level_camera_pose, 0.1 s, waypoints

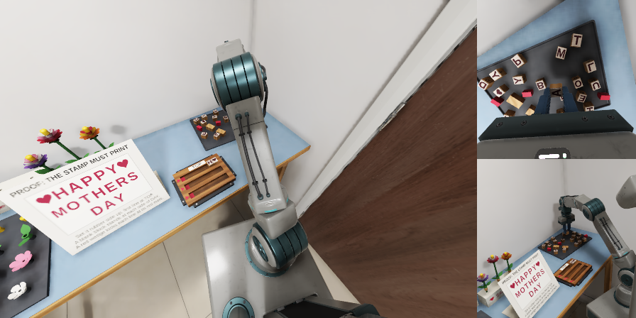R -25 452 668, -1 100 0, 98 1 20, 23. Camera 530, 0 79 62, 100 0 0
R494613417499600500598501520023

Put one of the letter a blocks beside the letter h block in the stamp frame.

R487612398500600500600500490000
